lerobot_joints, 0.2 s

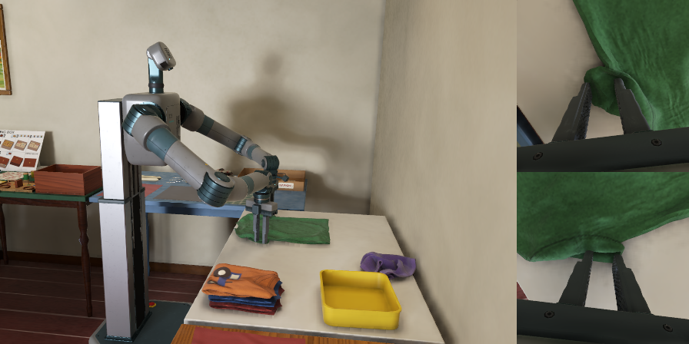R joints 59 31 -84 105 -118 86 11, 527 -121 798, 0 0 -100, 88 -47 0, 29. L joints 53 42 -76 107 61 -87 48, 531 217 797, 0 0 -100, -26 -97 0, 34. Torso joints 774. Base. Camera 701 -1810 1472, -11 97 -22, 99 12 2
{"right_j1.pos": 59.1, "right_j2.pos": 31.4, "right_j3.pos": -84.5, "right_j4.pos": 105.3, "right_j5.pos": -118.4, "right_j6.pos": 86.3, "right_j7.pos": 11.5, "right_grip.pos": 23, "left_j1.pos": 53.3, "left_j2.pos": 41.7, "left_j3.pos": -75.9, "left_j4.pos": 107.0, "left_j5.pos": 60.9, "left_j6.pos": -87.1, "left_j7.pos": 47.8, "left_grip.pos": 26, "t1.pos": 773.5, "forward.pos": 0.0, "left.pos": 0.0, "turn_left.pos": 0.0}

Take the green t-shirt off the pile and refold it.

{"right_j1.pos": 58.5, "right_j2.pos": 31.6, "right_j3.pos": -84.7, "right_j4.pos": 105.0, "right_j5.pos": -118.9, "right_j6.pos": 85.7, "right_j7.pos": 11.1, "right_grip.pos": 23, "left_j1.pos": 52.8, "left_j2.pos": 41.5, "left_j3.pos": -76.2, "left_j4.pos": 106.7, "left_j5.pos": 60.2, "left_j6.pos": -86.6, "left_j7.pos": 47.9, "left_grip.pos": 26, "t1.pos": 773.5, "forward.pos": -0.2, "left.pos": 0.0, "turn_left.pos": 0.0}
